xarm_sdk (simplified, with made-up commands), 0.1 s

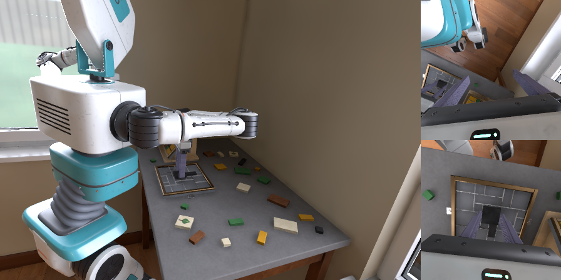R 363 -111 45, 0 0 -100, 59 81 0, 51. L 260 240 272, 0 0 -100, 0 100 0, 128. Base. Camera -354 -678 548, 81 48 -35, 54 -84 9
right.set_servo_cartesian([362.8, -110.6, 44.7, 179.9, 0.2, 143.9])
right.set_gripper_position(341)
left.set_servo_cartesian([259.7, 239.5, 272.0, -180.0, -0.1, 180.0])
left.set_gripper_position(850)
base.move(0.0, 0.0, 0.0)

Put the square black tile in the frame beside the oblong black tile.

right.set_servo_cartesian([362.4, -111.4, 35.0, 180.0, 0.3, 144.0])
right.set_gripper_position(279)
left.set_servo_cartesian([259.9, 239.4, 272.2, -180.0, -0.1, 180.0])
